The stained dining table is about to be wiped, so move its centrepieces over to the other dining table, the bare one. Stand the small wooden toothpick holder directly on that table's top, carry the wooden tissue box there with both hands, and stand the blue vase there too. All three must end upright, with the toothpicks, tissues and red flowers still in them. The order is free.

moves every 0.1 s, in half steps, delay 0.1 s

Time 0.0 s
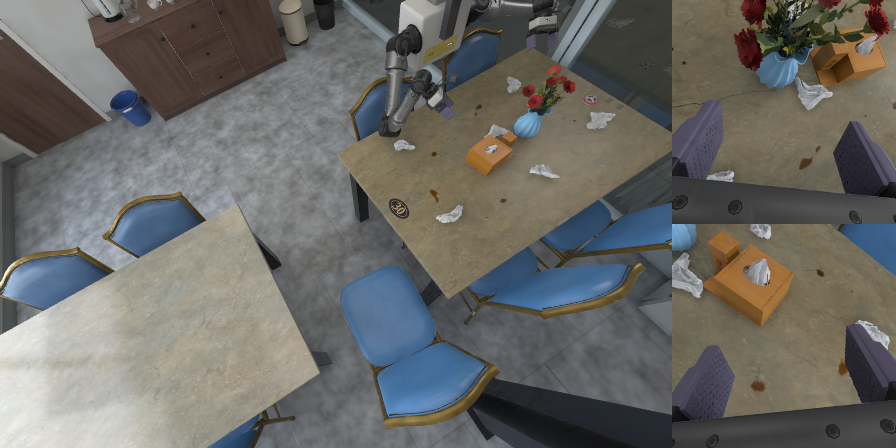C564 R601739490572557461478465409094e540788522 L711733568506564423403485480094e747749659

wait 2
R502500501497498501500
R504498500495496504500
R507498499492492507500
R509498500489490508500
R512498502484488509500e506494494
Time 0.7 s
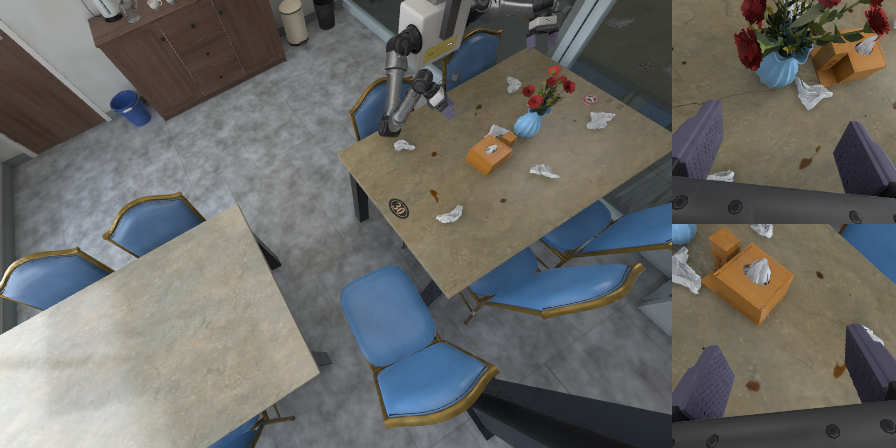C564 R602738490572558461483460410094e540787521 L711733568506564423403485480094e747749659

R515496501480484512500e508492493
R518496501478482515500e506488489
R521494500474480518500e504484489
R522496501472476519500e504484489
R524496502470472522500e503482486
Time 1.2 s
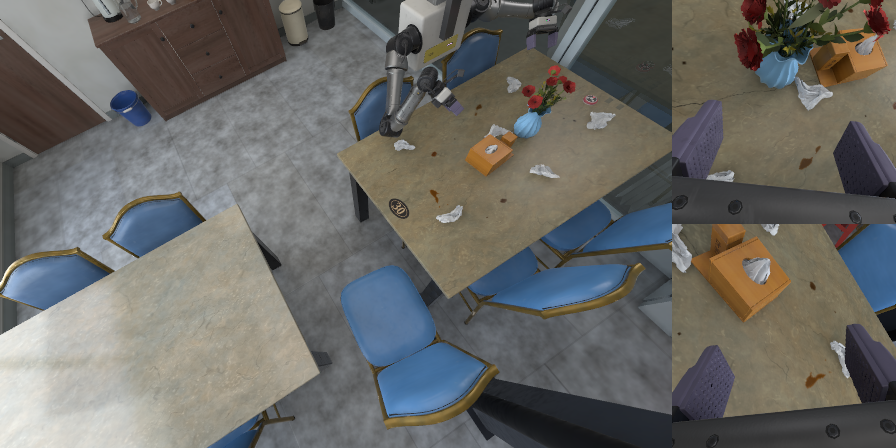C564 R607737490570560461504442419094e541784519 L711733568506564423403485480094e747749659

R526496503467470523500e503480486
R526496503463468525500e503480486
R528496504461466526500e504478484
R528498504459464530500e504476484
R529498502458462531500e504474484
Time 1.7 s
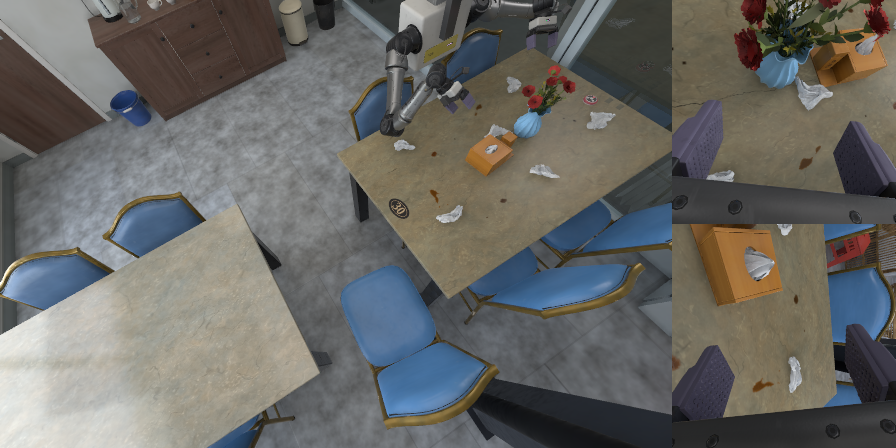C564 R614737491567562460540424449094e542779515 L711733568506564423403485480094e747749659

R529500502457462533500e504472484
R529502502453458536500e502472483
R529502502452456538500e502470483
R527502501452456538500e500468484
R527504501453454540500e501468485
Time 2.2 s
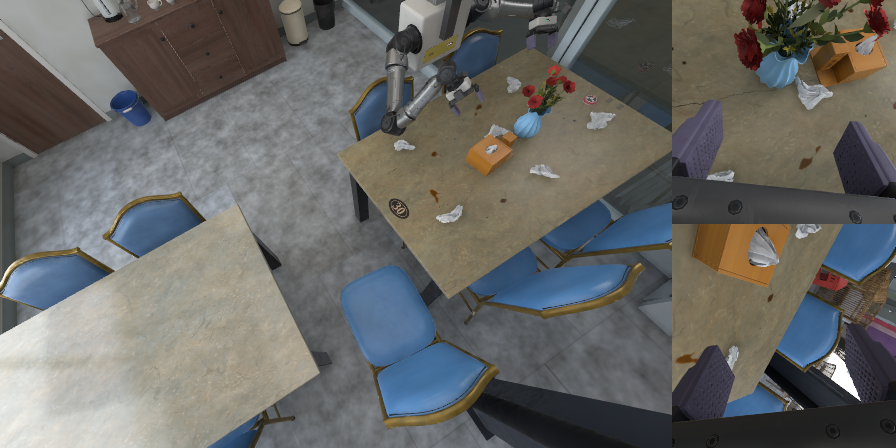C564 R622737491561566457575433503094e543771510 L711733568506564423403485480094e747750659

R525506500451452544500e501468485
R523508496450452546500e503468486
R521510495452450546500
R519510494453450547500
R516512493452450549500
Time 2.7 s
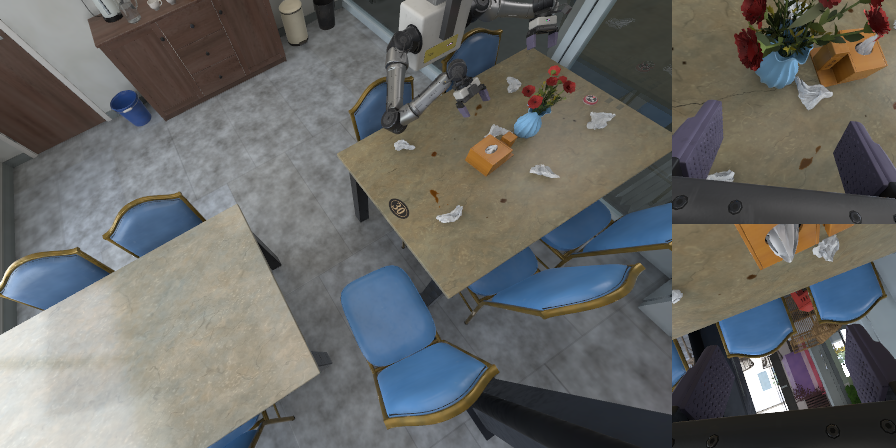C564 R629739491553570452578482560094e544762506 L711733568506564423403485480094e747750659

R514514492454450550500
R511514492456450551500
R508514489457452554500
R505514487459452555500
R501514485461452554500
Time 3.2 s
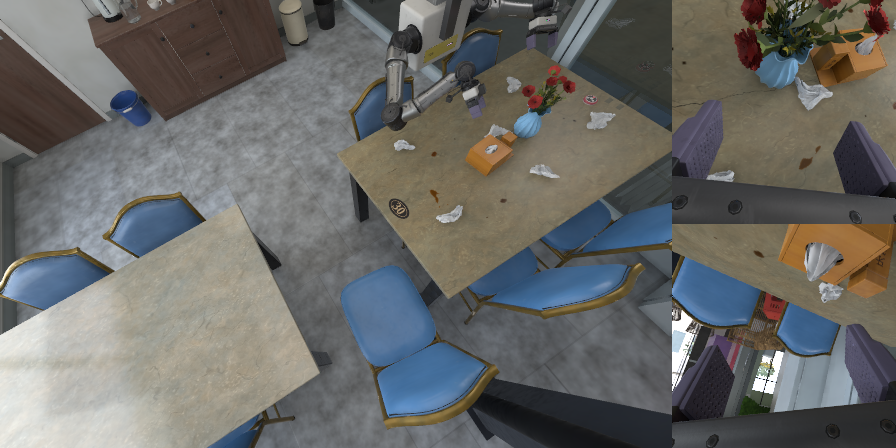C564 R632743488542571444537543582094e543753503 L711733568506564423403485480094e747749659

R500516484463454555500
R498516483466456554500
R496514482467456555500
R493514480468458553500
R491514479471460553500
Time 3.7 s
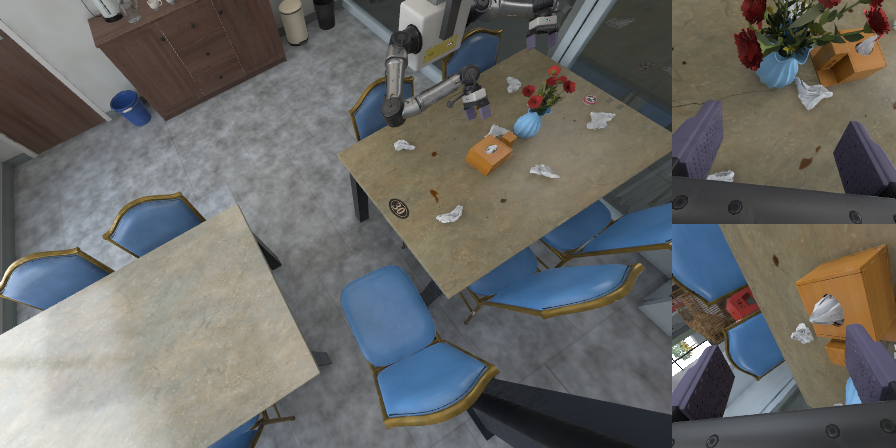C564 R631747483531570436473571565094e542744502 L711733568506564423403485480094e747749659

R488514480474462552500
R486512479477464551500e489472499
R486512479479466550500e489472499
R486512479481470547500e494472499
R486512481482472545500
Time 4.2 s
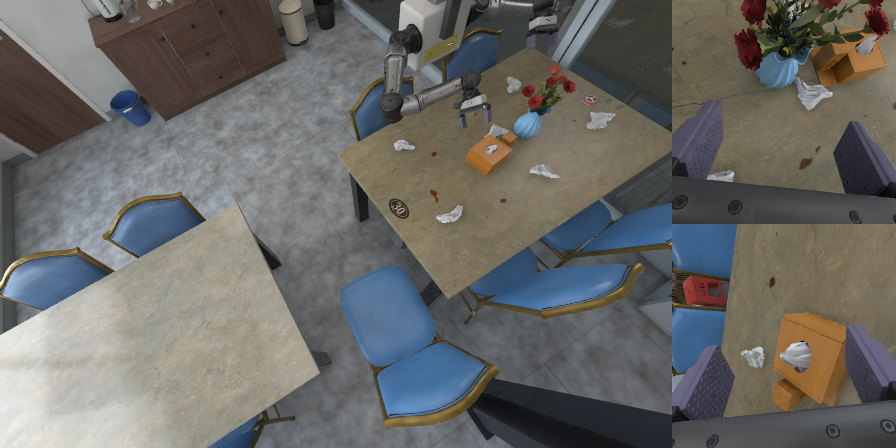C564 R628751477521567429425557532094e539737501 L711733568506564423403485480094e747749659

R483508481485474544500
R483508481487476541500
R485508482489478537500
R485506485491480534500
R487504486491482529500
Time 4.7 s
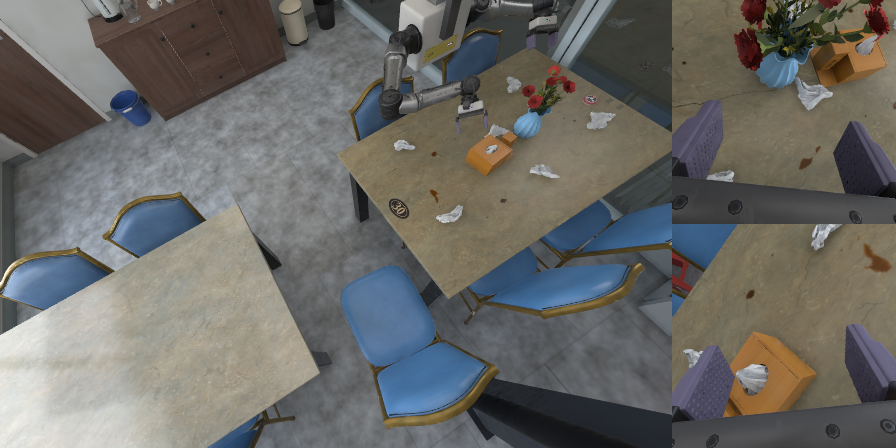C564 R624753473513564424404526506094e537732501 L711733568506564423403485480094e747749659

R489504487493484526500
R490504490494488524500e496484500
R491504491496490520500e498486499
R492504493497492514500e499490502
R494502494497494510500
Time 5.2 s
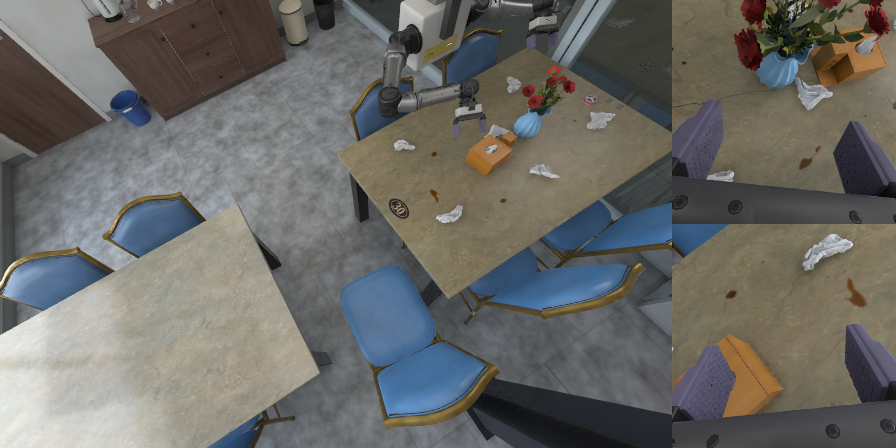C564 R621754469508562422400504493094e536729501 L711733568506564423403485480094e747749659

R495500497499496506500
hold
R500500500499500502500
hold
hold
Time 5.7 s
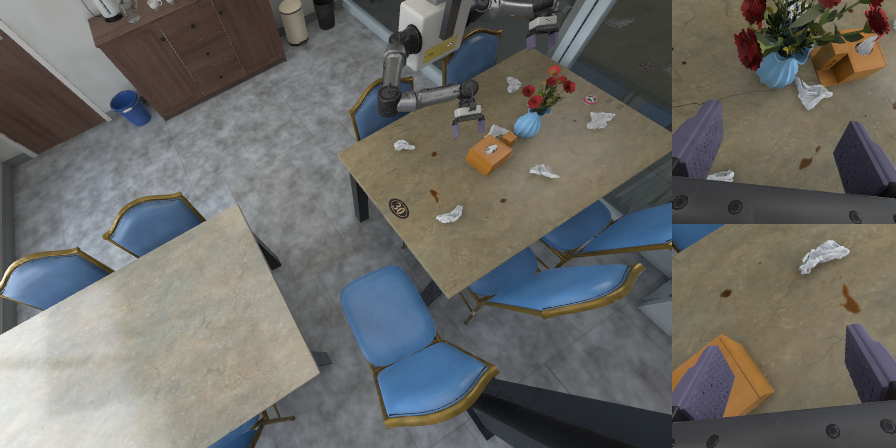C564 R620754469508561421400500490094e535728501 L711733568506564423403485480094e747750659

hold
L489502492498500499500
L475504479496498498500
L452508462495498497500
L435512448493498496500
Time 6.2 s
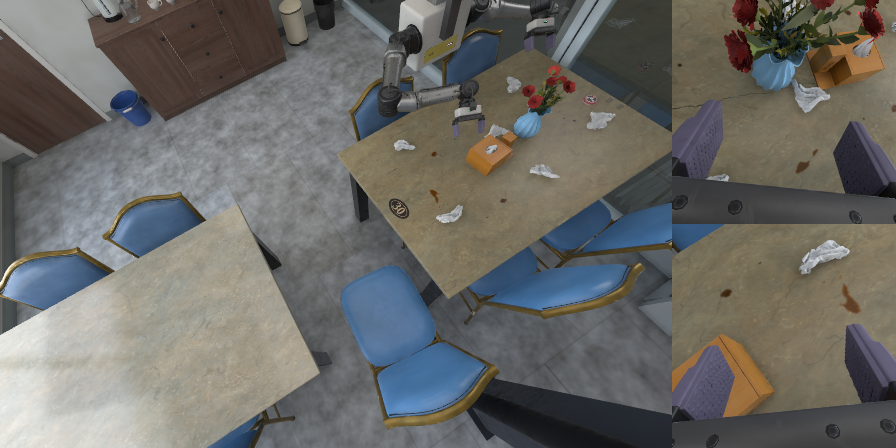C564 R620754469507561421400500490094e535728501 L708734565507563422403486479094e747751655

L424514440493496496500
L420514438491496495500
L420514438491496495500e461522380
L420514438491496495500e455522386
L420514438491496495500e448516391
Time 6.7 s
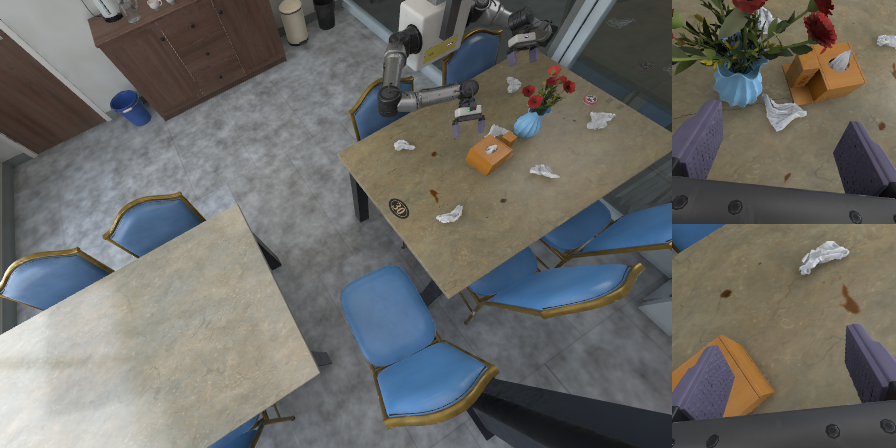C564 R620754469507561421400500490094e535728501 L687737549512556418403488477094e740757625

L420514438491496495500e444512398
L422514439491496495500e441510408
L427520442489496494500e441512424
L443532450486494492500e452520451
L460546460483492489500e463532475
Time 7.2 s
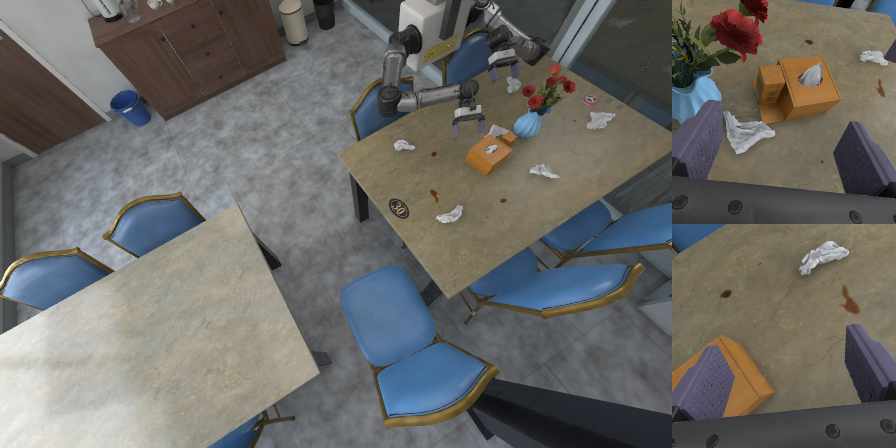C564 R620754469507561421400500490094e535728501 L667742532519548414404491474094e725760599

L481562469478488486500e478542499
L494572474472486485500
L501576478470486484500
L502574480473488483500
L500572479473488483500
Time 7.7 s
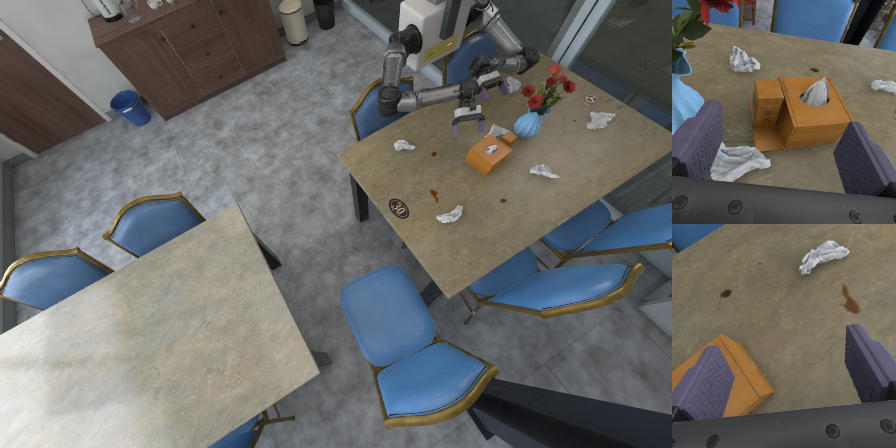C564 R620754469507561421400500490094e535728501 L663760524534524409407497464094e719771598

L499566481475488484500
L498550487481490489500
L499532493488494493500
L500516496
L501504498498500499500
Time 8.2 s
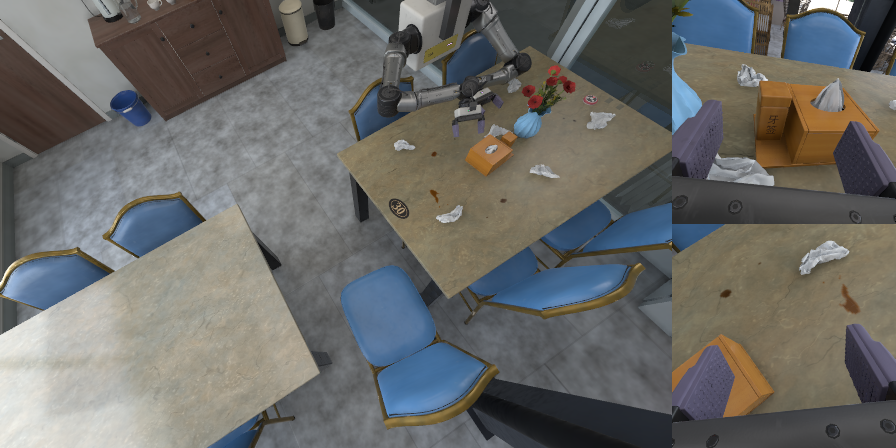C564 R620754469507561421400500490094e535728501 L663774521543504410410500457094e714780601

hold
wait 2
B500501500
B500503500
B500504500
B500506500
